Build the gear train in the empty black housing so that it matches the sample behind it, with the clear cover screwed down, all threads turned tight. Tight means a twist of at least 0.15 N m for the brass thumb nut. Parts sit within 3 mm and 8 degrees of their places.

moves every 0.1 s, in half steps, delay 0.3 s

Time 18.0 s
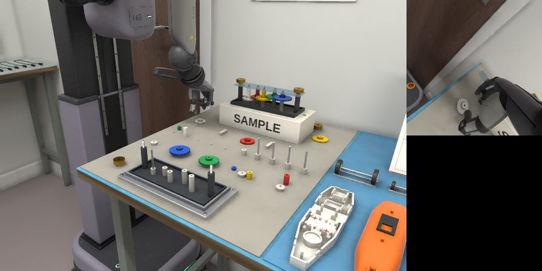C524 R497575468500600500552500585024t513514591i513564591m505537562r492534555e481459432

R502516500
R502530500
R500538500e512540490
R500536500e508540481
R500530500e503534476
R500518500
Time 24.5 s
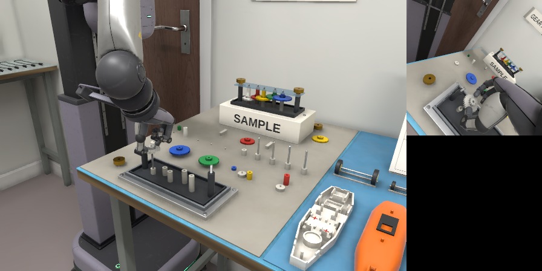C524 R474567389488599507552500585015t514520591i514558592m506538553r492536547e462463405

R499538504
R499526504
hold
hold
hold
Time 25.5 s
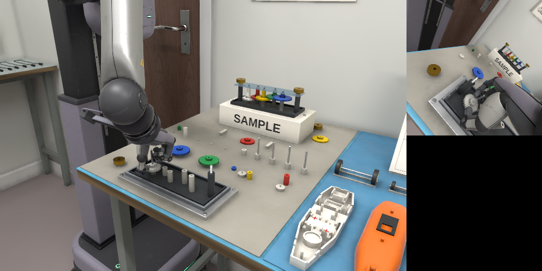C524 R474577389488599507552500585015t514520591i514558592m506538553r492536547e463472403

Rt499495500i499505500
Ri499506500m500499504r500499504
Rm500500505
Rm500500505r500499504
Rm500500505r500499504
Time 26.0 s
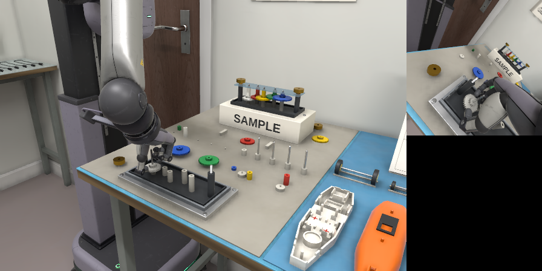C524 R474577389488599507552500585021t514516591i514561592m506538553r492536547e463472403

Rm500499504r500499504
R500490502m500499504
R500474502r500500502
R502446502
R501414506e490430520
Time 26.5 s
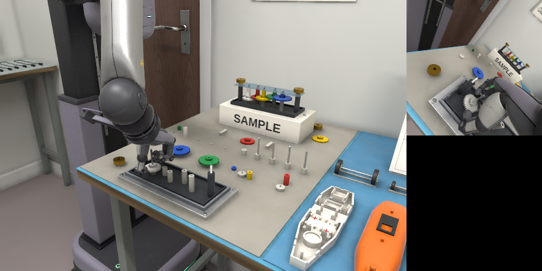C524 R474577389488599507552500585024t514514591i513565592m506537561r492534554e463472403

R507404528498498498500t500505500i501495500
R513418560499498496500
R523452592497496493500i501494500
R529490614497494493500i500494499
R531516624495494493500e512472533
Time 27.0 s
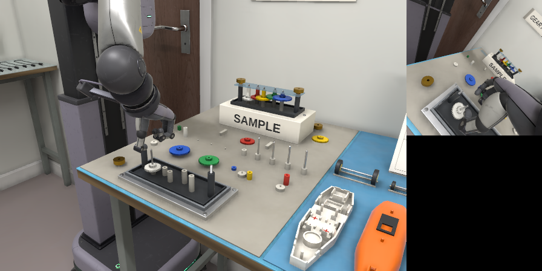C524 R475563391489599506552500586021t514516591i514563592m506537563r492534555e462461406

R530530626495494493500t500502500i500497500
R530532628496494491500t501503499i500499500
R530534628496494491500
R528534626496494491500t500500499i500498499
R528532620497494493500t500502499i501496498m500500498r500500498e508518491
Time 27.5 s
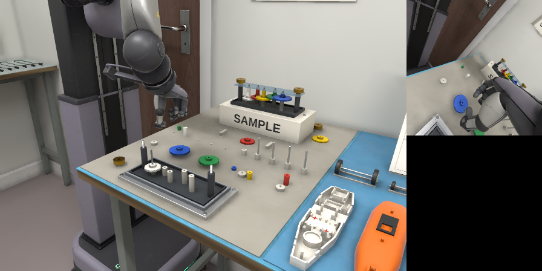C524 R481563414494600503549500587013t514520591i514556592m506537563r492534555e464451415

R523532600497494493500t500499500i500499500m499500500r500499500e505528483
R517534571t500503500i500498500m500500499r500500499
R508530540t500500501i499503501m500500501r500500501
hold
hold
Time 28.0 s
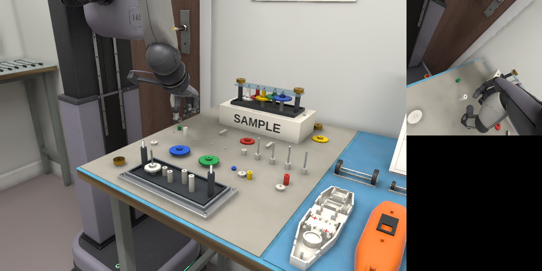C524 R487570438499600500545500589010t514522590i515554591m505536562r492534555e466453415

hold
R500500502
hold
R500502502
R502510500
R502520500
R500528500
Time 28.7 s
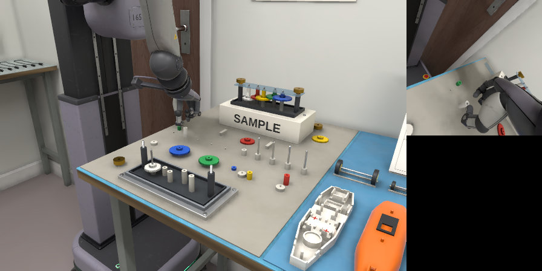C524 R488574442500600500544500590011t514523591i514556591m505537562r492534555e467458413

R500530500
R500522502
hold
hold
Rt500504500i500496500
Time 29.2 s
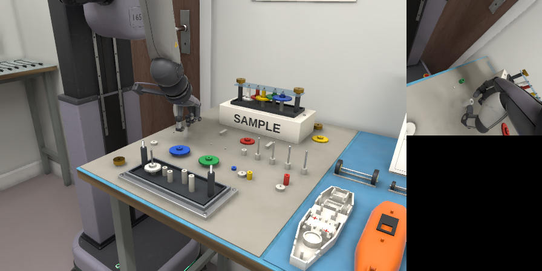C524 R488578441500600500544500590011t514523591i514556591m505537562r492534555e468462411

Rt500505500i500495500
hold
Ri501495500
Ri500495500
Rt500501500i500495500
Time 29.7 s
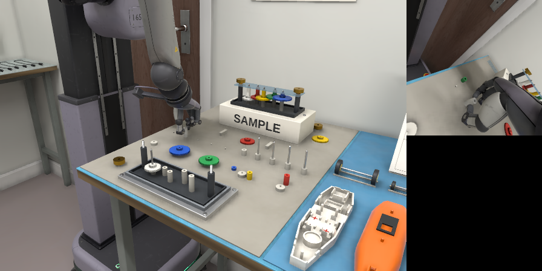C524 R488579441500600500544500590007t514525591i515554592m505536562r492534555e468463411

Rt500502500i500495500
Rt500499499i500499499
Rt501502498i501497498m500500498r500500498
Rm500500497
Rt501505498i501495498r500500497
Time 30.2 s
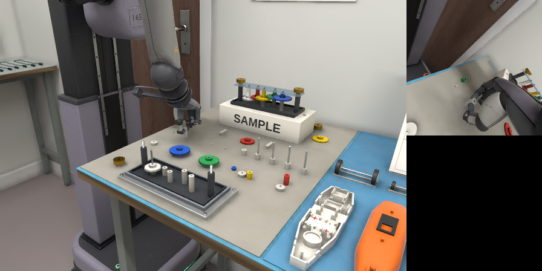C524 R488579441500600500544500590002t514528591i515548592m505536562r492534555e468463411

R500492502m500500497
R500486502m500500497r500500498
R500478500r500500498
R500476500m500500497r500500498
R500482502r500500498
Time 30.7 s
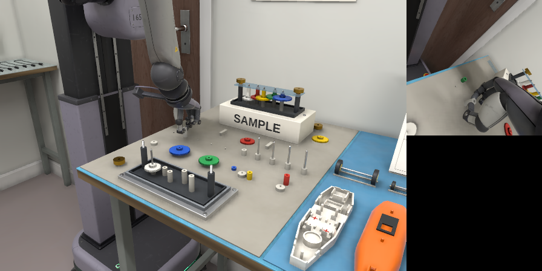C524 R488579442500600500544500590001t515528590i516547592m505537559r492534552e468463411

hold
R500496502m500501498r500501498
hold
hold
hold
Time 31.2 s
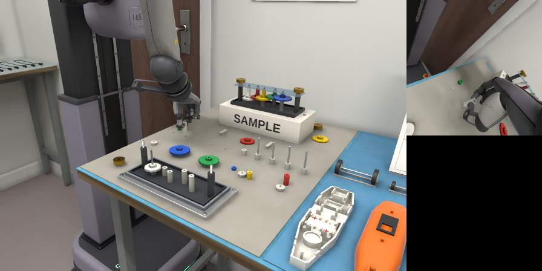C524 R488576441500600500544500590001t515528590i516547592m506537555r492534550e468459412

hold
R496494489500502500500
R493488472
R485480442500506498500
R480472417502508498500
R475466397502510498500e468476488
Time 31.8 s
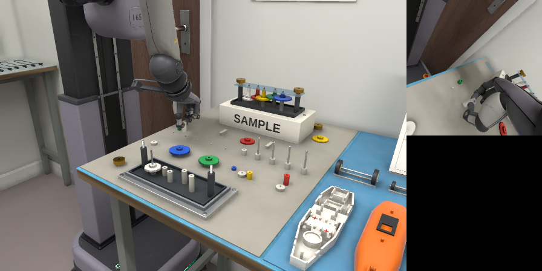C524 R488575440500600500545500589001t515528590i516547592m505538554r492535548e468459413

R473464389502510498500
R471462386502512498500
R469462386502512498500
R470462384502512498500
R470462384502510498500
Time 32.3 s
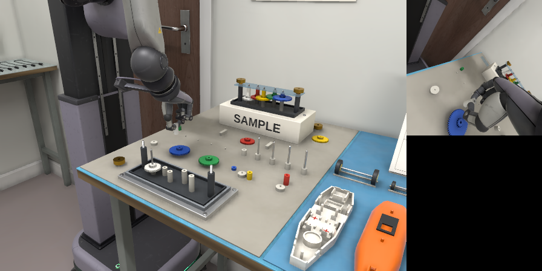C524 R483569421502600502550498586001t515528590i516547592m505538554r492535548e463454411

R472464391502510498500
R474470401502510498500e472510476
R481486429e478516475
R486504455500504500500
R492510478
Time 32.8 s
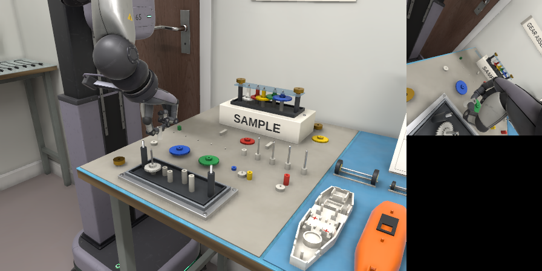C524 R477561397504600504557495582001t515528590i516547592m505538554r492535548e457453408

hold
hold
hold
hold
hold
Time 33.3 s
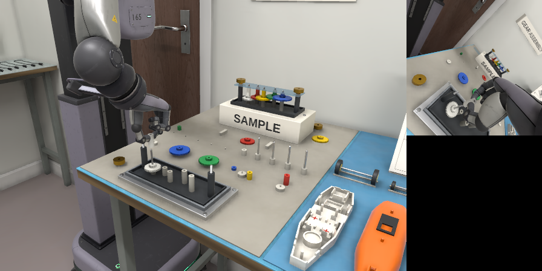C524 R475562389504600504559494581001t515528590i516547592m505538554r492535548e454456404

Rt500503499r500501500
R504498503
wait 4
R498502502502500500500
R498506502
R498508502
R498508502
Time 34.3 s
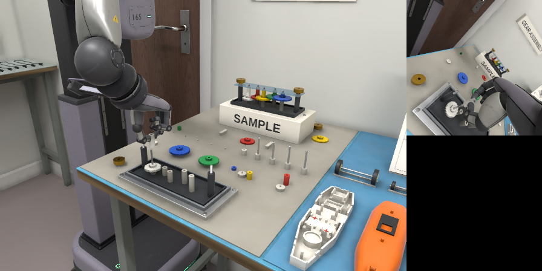C524 R475562389504600504559494581001t515528590i516547592m505538554r492536548e454456404

R500506502
R500506502
hold
hold
hold
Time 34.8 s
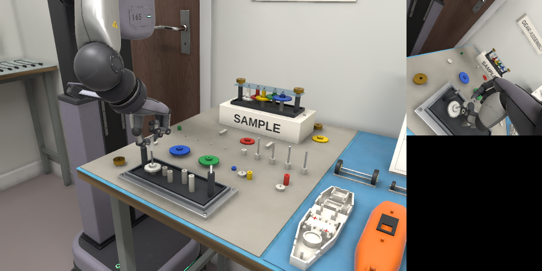C524 R475563389504600505559494580001t515528590i516547592m505538554r492536548e454458403

hold
R500504502
R502512502
R502524502
R502532502
R500534502
R502530502
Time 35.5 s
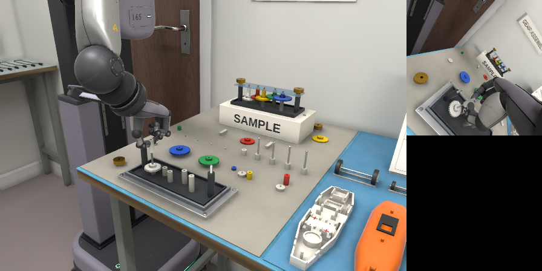C524 R475565389504600505559494580001t515528590i516547592m505538554r492536548e455459403

hold
R500508502
hold
hold
hold
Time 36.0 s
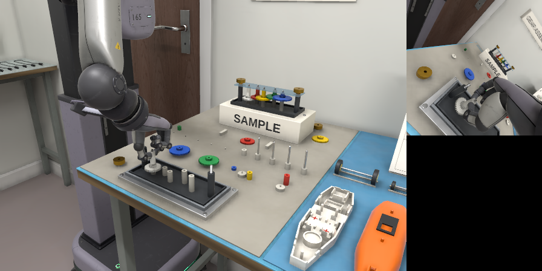C524 R475571389504600505559493580001t515528590i516547592m505538554r492536548e456464401

Rt500503500i501495497
Rt500501500i500497499
Rt500500499i500500501
Rt500499499i500502500
Rt500497500i500503500
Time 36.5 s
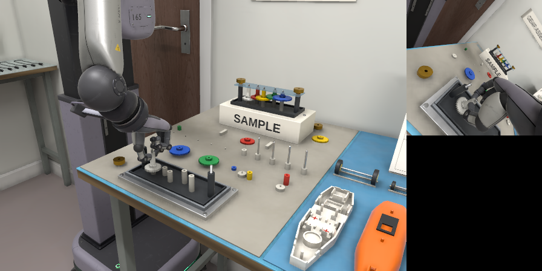C524 R475571389504600505559494580001t515528590i516547592m505538554r492536548e456465401

Rt500496501i500504499
Rt500494500i499507499m500499502r500499502
Rt500498500i499506500m500499505r500499504
Rm500500505r500499505
Rm500500505r500499504
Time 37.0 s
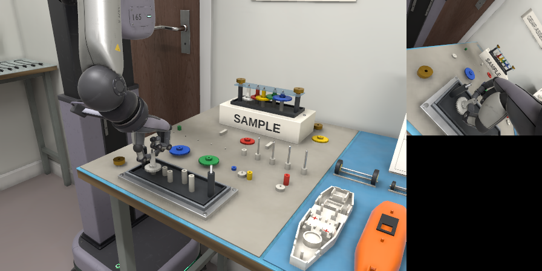C524 R475571389504600505559494580006t515525590i516550592m505538554r492536548e456465401

Rm500500504r500499503
R500490502r500499502
R500474502
R509450506t500501500i500499499m500500501r500500501
R526424513t500503499i500496498m500500499r500500499e500442531
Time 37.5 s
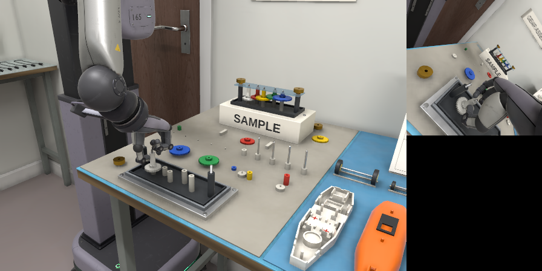C524 R475571389504600505559494580010t515523590i515555592m505537560r492534554e456465401

R555422523498498500500t500501500i500499500m500500501r500500501
R585444535498496502500t500502499i500498499m500500499r500500499
R608474541498496502500t500503499i500497499m500500497r500500498
R621496546497496504500t500499500i500499500m500500501r500500501
R625506547498494502500t500501500i500498500m499500500r500501500
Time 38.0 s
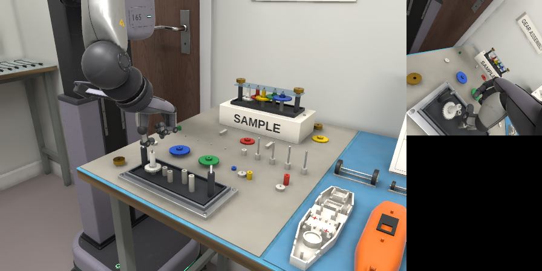C524 R479561390504600505559494581007t515525590i515553591m506537561r492534555e456456405

R625508549498494502500t500499501i500501501m500500502r500500502
R625508551496494501500t500503500i500498500m500500499r500500499e556532537
R627508551496494501500t500500501i500500501m500500501r500500501
R623514548496496501500t500503499i500497499m500500499r500500499
R615522547498496502500t500499501i500501501m500500502r500500501
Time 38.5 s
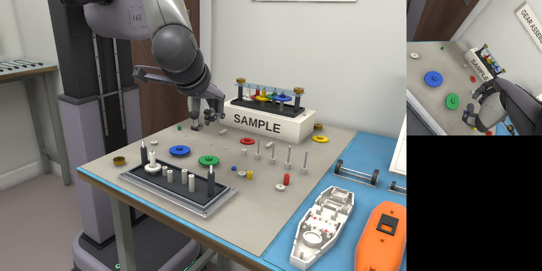C524 R503559399502600503556497583005t515526590i515552591m505536561r492534555e468457415

R592530538
R558538526498498500500t500499501
R528536514i500501500
hold
hold
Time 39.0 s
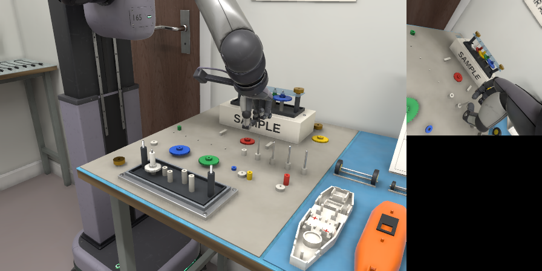C524 R528563408500600501553499585004t515527590i515552592m505536562r492534555e480468423

hold
hold
hold
hold
R498498500
hold
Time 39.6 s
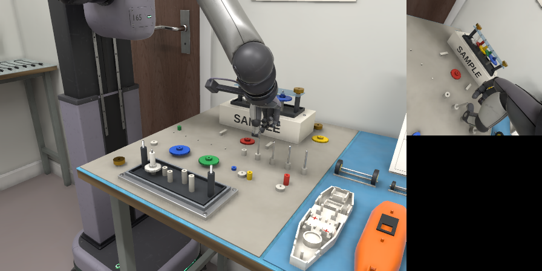C524 R531568410500600500552500585005t515527591i515553592m505536563r492534556e482473423

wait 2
R498508502
R498518500
R500526500
R500528500
R500520502
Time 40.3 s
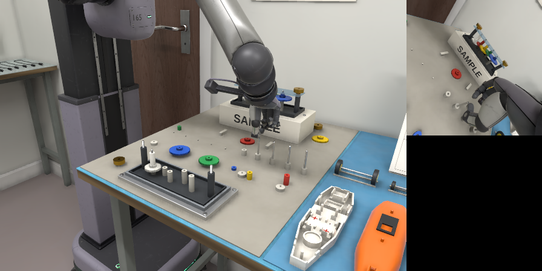C524 R531568410500600500552500585005t515527591i515553592m505536563r492534556e481473423

hold
hold
Rt500504500i500496500
Rt500505500i500495500
hold
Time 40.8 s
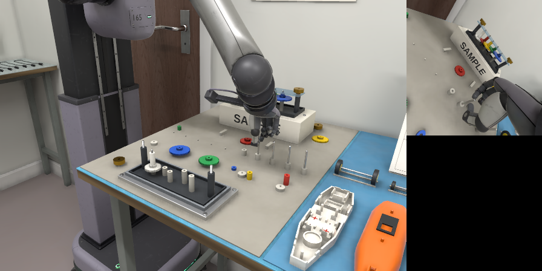C524 R531573409500600500553500585005t515527591i515553592m505536563r492534556e482477422

Rt500502499i500498499m500500499r500500499
Rt500501500i500498500r499500500
Rt500499499i500498499r500500499
Rt500502498i501496498m500500498r500500498
Rt500500499i500499500m500500501r501500500
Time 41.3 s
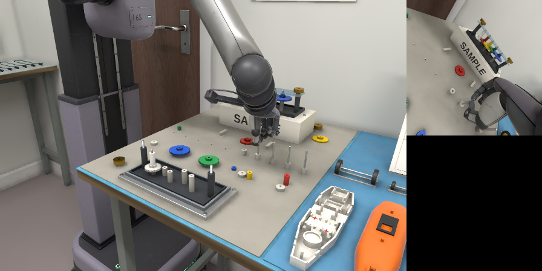C524 R531573409500600500553500585000t515531590i515548591m505536562r492534555e482477422

Rt500503499i500497499m500500499r500500499
Rt500504499i500497499m500500497r500500498
Rm500500497
Ri501496498m500500497r500500498
Rt501504499m500500497r500500498
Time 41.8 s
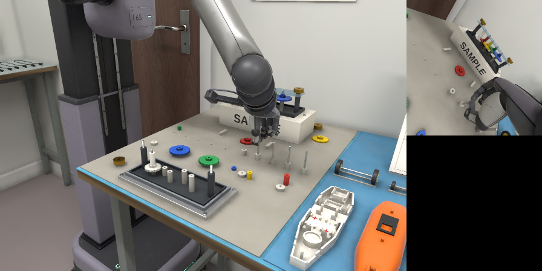C524 R531573409500600500553500585000t515532589i516546591m506536561r492534554e482477422

R500494502r500500498
R500490502m500500497r500500498
R500488502r500500498
R500488502
R500490502m500501498r500501498
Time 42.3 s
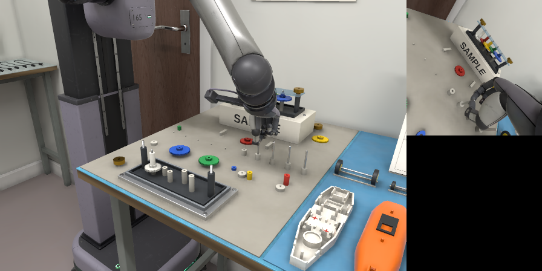C524 R531572409500600500553500585000t515533590i516545591m506536556r492534551e482477422

hold
hold
hold
R500490502m500501499r500501499
R498480502
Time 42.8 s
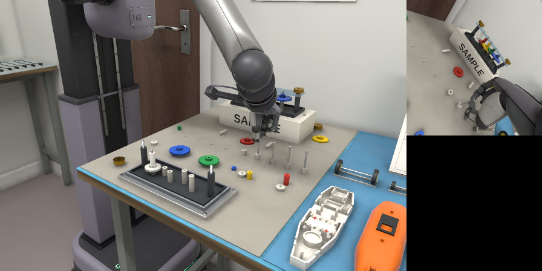C524 R531571409500600500553500585000t515533590i516545591m506537553r492535548e482476423

R490472498
R479472494
R453476481502502500500e477464481
R427482469e465460469
R404484461504504499500
R391486454504504499500
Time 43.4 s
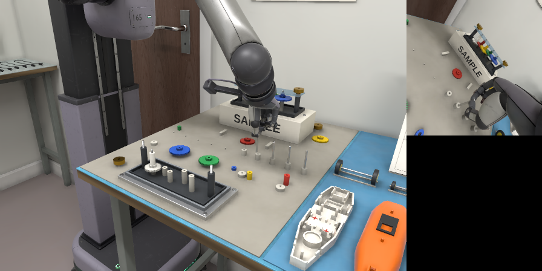C524 R530567409500600500553500585000t515533590i516545591m506538552r492536547e481472423

R385486453504506499500
R383486451
R383486453504506499500
R383486453
R387488453504506501500e443482460
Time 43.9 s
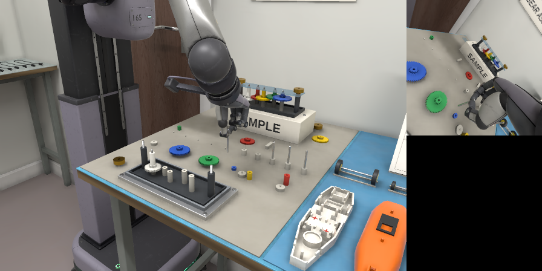C524 R511564400501600502555497583000t515533590i516545591m506538552r492536547e472464415

R398490458
R425502469502504500500
R451514480
R475516493
R490510498
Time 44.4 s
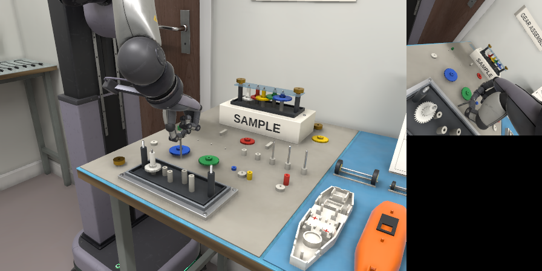C524 R487562390502600505558495581000t515533590i516545591m506538552r492536547e461459407

hold
hold
hold
hold
hold
